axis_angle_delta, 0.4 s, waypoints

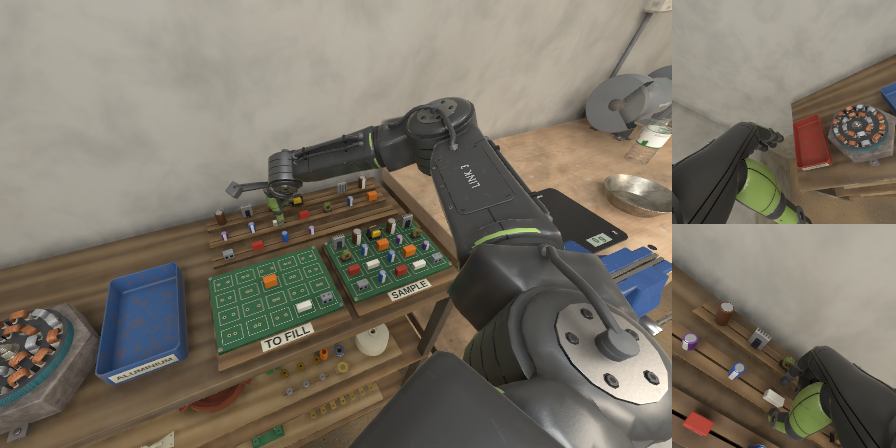R 617 -323 29, 0 0 -100, 95 -31 0, 19, tips 15 23 124, 15 71 125, 6 43 74, -10 40 66, -22 40 59. L 462 371 329, 0 0 -100, -100 0 0, 96, tips 15 12 123, 21 -106 124, 4 -106 125, -13 -107 122, -28 -104 102. Base. Head -42 43. Camera 85 -54 545, 54 -48 -69, -66 -75 0

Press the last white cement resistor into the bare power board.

right position: 0.1 0.0 -1.2; gripper: 0.8; thumb: 0.0 0.7 0.0; index: 0.0 -0.9 0.0; middle: 0.0 0.0 0.0; ring: 0.0 0.0 0.0; little: 0.0 0.0 -0.1
left position: 0.0 0.0 0.0; rotation: -0.52 -0.86 0.00 0.1
base: 0.0 0.0 0.0
